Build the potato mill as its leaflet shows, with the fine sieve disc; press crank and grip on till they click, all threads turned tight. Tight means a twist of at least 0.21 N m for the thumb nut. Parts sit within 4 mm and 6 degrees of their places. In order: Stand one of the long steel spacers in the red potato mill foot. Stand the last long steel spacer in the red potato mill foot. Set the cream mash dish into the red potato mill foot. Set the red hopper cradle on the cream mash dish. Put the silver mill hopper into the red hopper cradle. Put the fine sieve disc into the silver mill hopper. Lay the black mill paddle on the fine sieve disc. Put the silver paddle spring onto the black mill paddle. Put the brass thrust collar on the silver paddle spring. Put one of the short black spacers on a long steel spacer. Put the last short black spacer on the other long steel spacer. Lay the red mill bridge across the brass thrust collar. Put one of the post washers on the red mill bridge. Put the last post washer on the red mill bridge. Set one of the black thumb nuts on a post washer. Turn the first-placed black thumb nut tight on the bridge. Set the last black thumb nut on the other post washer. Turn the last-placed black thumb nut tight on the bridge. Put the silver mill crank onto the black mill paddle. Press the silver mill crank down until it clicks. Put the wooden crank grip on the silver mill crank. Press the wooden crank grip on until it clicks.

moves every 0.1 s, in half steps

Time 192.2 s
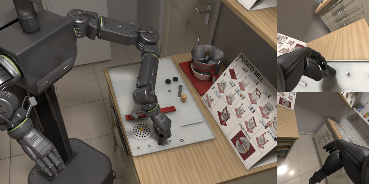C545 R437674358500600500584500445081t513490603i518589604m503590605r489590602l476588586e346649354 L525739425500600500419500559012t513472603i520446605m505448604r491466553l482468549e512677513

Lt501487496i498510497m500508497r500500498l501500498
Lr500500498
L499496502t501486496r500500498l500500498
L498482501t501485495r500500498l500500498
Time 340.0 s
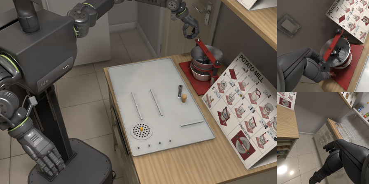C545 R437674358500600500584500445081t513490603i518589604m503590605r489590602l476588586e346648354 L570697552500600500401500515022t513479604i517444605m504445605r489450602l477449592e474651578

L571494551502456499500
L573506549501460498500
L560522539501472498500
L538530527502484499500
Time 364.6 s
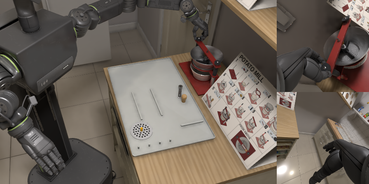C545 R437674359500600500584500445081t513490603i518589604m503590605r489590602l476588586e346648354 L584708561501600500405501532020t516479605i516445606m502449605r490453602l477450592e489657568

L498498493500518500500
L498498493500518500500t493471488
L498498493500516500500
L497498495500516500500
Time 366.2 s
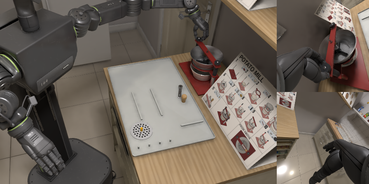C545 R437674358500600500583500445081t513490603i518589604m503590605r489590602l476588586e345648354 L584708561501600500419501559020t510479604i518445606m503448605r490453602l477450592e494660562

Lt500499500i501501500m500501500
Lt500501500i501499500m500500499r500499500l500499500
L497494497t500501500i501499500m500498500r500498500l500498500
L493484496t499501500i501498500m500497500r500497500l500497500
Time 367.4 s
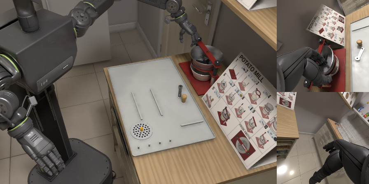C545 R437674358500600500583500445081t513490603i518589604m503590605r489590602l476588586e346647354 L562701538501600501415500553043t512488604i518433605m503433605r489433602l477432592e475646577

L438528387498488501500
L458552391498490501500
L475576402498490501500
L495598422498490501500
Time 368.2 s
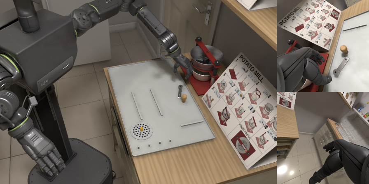C545 R437674358500600500584500445081t513490603i518589604m503590605r489590602l476588586e346648354 L557732512499600500409499542043t512488604i518433605m503433605r489433602l477432592e486657571

L501570496
L500538500501498498500
hold
L498502501
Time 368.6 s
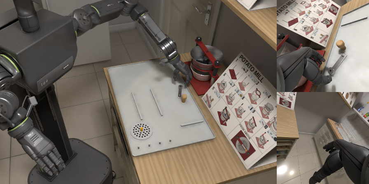C545 R437674358500600500584500445081t513490603i518589604m503590605r489590602l476588586e345648354 L557740512500600500409500541043t512488604i518433605m503433605r489433602l477432592e488661568

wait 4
L499498502
hold
hold
hold
Li500499500
Lt500505501i500494501m500496501r500505498l501501500
Lt500513501i501486501m501489501r501520490l502514498
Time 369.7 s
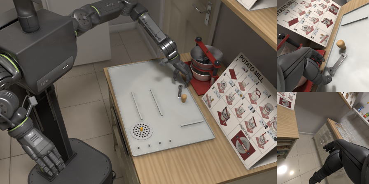C545 R437674358500600500584500445081t513490603i518589604m503590605r489590602l476588586e346648354 L558740512500600500409500541045t512489604i518431606m503433605r490434602l477432592e488661568

Lt501519500i502484500m501482501r501530473l505529486
Lt501517498i502485498m502481500r502527462l505533469
Li501491498m501487499r501514465l503521462
Ll500506474
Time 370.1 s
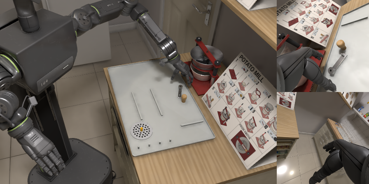C545 R437674358500600500584500445081t513490603i518589604m503590605r489590602l476588586e346648354 L558740512500600500409500541081t513509604i520413605m505412606r491467564l482468564e488661568

Ll500500488
Lr500499497l501500498
L498500501t500490501i500505501m500506500l501500498
L498504501t500484501i500511501m500511500
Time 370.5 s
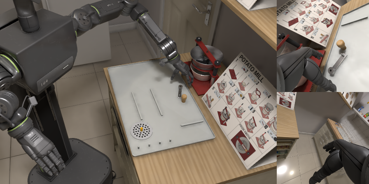C545 R437674358500600500584500445081t513490603i518589604m503590605r489590602l476588586e346648354 L558740512500600500409500541079t513505604i520414605m505413605r491466556l482467551e488661568

L500508500t500485501i500513501m500512500l500500498
L500510500t500488500i500511500m500512500
L500510500t500487500i500510500m500512500
L499510502t500493500i500510500m500512500
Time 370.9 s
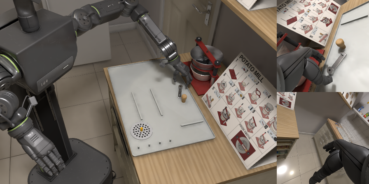C545 R437674358500600500584500445081t513490603i518589604m503590605r489590602l476588586e346648354 L558741512500600500409500541051t513491605i520428606m505427605r491466555l482467550e488662568

L498510501t500494500i500510500m500511500
L498510501t500496500i500504500m500505500
L498510499i500504500m500504500
L498510499t500497499i500503499
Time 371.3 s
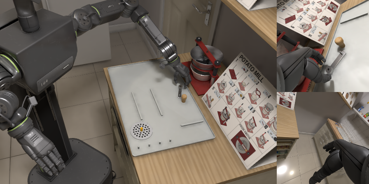C545 R437674358500600500584500445081t513490603i518589604m503590605r489590602l476588586e345648354 L558744512500600500409500541034t513484605i520437606m505437605r491466555l482467550e489663567

L498510499t501488497i500509498m500507498r500500498l500499498
L498510499t500497500i500503500m500502500r500501500l500499500
L499508502t499502501i500499500m500499500r500500501l500500501
L499508502i500496501r500500501l500500501
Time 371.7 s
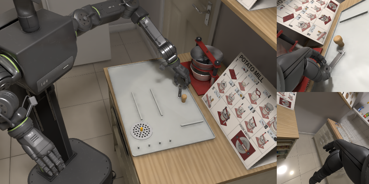C545 R437674358500600500584500445081t513490603i518589604m503590605r489590602l476588586e345648354 L558746513500600500409500541028t513480604i520440605m505439605r491466555l482467550e489664567

L498510501
L498510499t500502500
L498510499
L498510499
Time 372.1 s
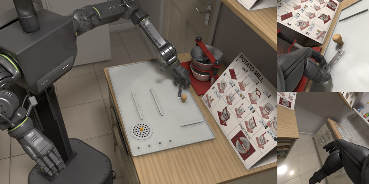C545 R437674358500600500584500445081t513490603i518589604m503590605r489590602l476588586e345648354 L558748512500600500409500541032t512483604i520438606m505438605r491466555l482467550e490665566

L498508501
L498504501
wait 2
L498500499t500497500i500503500m500502500
L498502499498498499500t500495500i500506500m500508500
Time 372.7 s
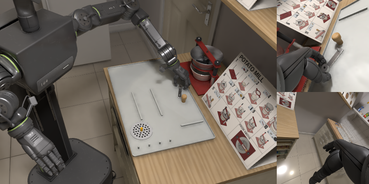C545 R437674358500600500584500445081t513490603i518589604m503590605r489590602l476588586e345648354 L558749512500600500409500541032t513483604i520439606m505438605r491466555l482467550e490666566

Lt500495500m500510500
Lt500495500i500506500m500505500
Lt500496500i500505500m500504500
Lt500496500
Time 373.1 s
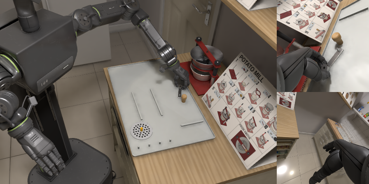C545 R437674358500600500584500445081t513490603i518589604m503590605r489590602l476588586e345648354 L558749512500600499409500540018t513477605i520446606m505447605r491466555l482467550e490666566

Lt500500499i500502500m501500500
Lt501491497i499505498m500504498r500500499l501500499
Lt502481493i499510496m500508496r500500497l501500498
Lt503474490i498513495m499512494
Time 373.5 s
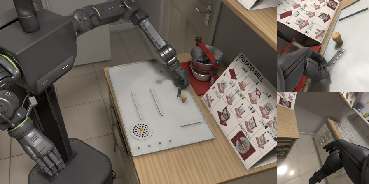C545 R437674358500600500584500445081t513490603i518589604m503590605r489590602l476588586e345648354 L558749512500600499409500540015t513475604i520447605m505448604r492466554l482467549e490666566

Li498513495m499511495l500500498
L498494499t503475490i497514495m499511495r500500498l500500498
L496480501m499512495r500500498
L495458503t504475489i498515494r500500498l501500498
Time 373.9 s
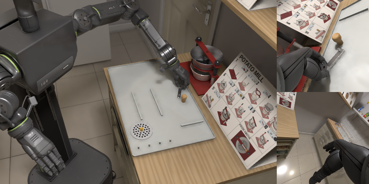C545 R437674358500600500584500445081t513490603i518589604m503590605r489590602l476588586e345648354 L558748512500600499409500540013t512474604i519447605m505449604r492466552l482467547e489666566

L490430507500496500500r500500498
L489406511500492500500r500500498l500500498
L491390518498486499500r500500498
L501384525496482499500t503477491i497515495m501510495r500499498l500500498
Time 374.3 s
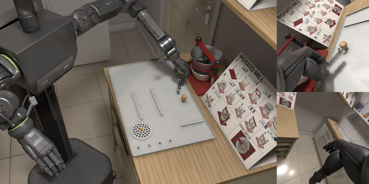C545 R437674358500600500584500445081t513490603i518589604m503590605r489590602l476588586e345648354 L557733514501600499407501536012t512473603i520447605m504450604r492466549l482467545e486657571

L514384533496478499500t503478491i497514495l500499499
L527386537494478498500t503479492i498513495m500509496r500499499l500499499
L541392540495476496500t502482493i498512496m499508496r500499499
L552398544495476496500t502484494i498511496l500499499
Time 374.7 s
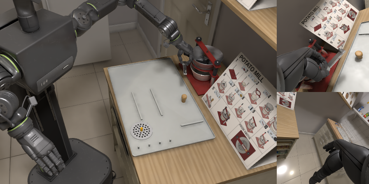C545 R437674358500600500584500445081t513490603i518589604m503590605r489590602l476588586e346647354 L561713520502600496403503523013t512474604i520448605m505449605r492465548l482466543e481650574

L564408547497476497500t502485495i498510496m500506497
L575418552496476499500t502484495i498511496m500507497r499499499
L585438553496476499500t503478492i498513495m500509496
L591458554497478497500t504475489i498514494m500510495
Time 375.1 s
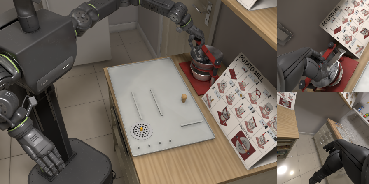C545 R437674358500600500584500445081t513490603i518589604m503590605r489590602l476588586e346647354 L575698529503600494400504508013t512474604i520448605m505450604r491464547l482465543e485653571

L586492549497482497500t504474489i498515494m500511495
L574522541499484498500e544532462
L549542526
L525542513t503475490
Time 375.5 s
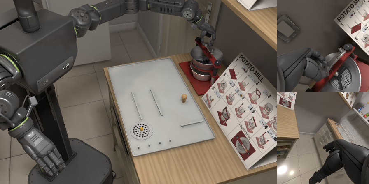C545 R437674358500600500584500445081t513490603i518589604m503590605r489590602l476588586e345648354 L588698536504600492400504498013t512474604i520448605m505449605r491464547l481465543e492659565

L507530504t503477491i497514495m499510495
L499514502t503479492i497513496m499509496
Lt503480493i498512496m500508496
Lt503482494
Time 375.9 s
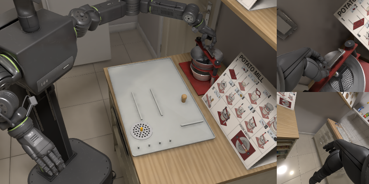C545 R437674358500600500584500445081t513490603i518589604m503590605r489590602l476588586e345648354 L590703537505600493400505497013t512474604i519447606m505449605r491464547l481465543e493660564

Lt503483494i499511496m500507497
L498498499501498498500t502486496i498510497m500505498
L499498498500494500500t502487496i498509497
L501500498500490500500t502485495
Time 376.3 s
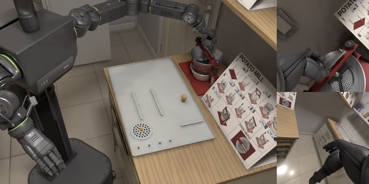C545 R437674358500600500584500445081t513490603i518589604m503590605r489590602l476588586e345648354 L590704537506600493400505496014t512475604i520448605m505449605r491464547l481465543e493660564

L501502498
L500506500t502483494i498511496m499506497
L496504499t503481493i498512495m499508496
L497502497t503480492
